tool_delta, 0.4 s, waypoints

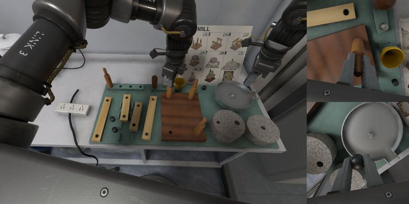R 385 417 397, -1 100 0, 53 0 85, 22. L 79 465 431, 0 100 0, 52 0 86, 13. Base. Head 12 55. Camera 1378, 0 82 57, 100 0 0

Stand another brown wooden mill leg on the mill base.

R500500500500500500478 L500500508500500500487 B500500500
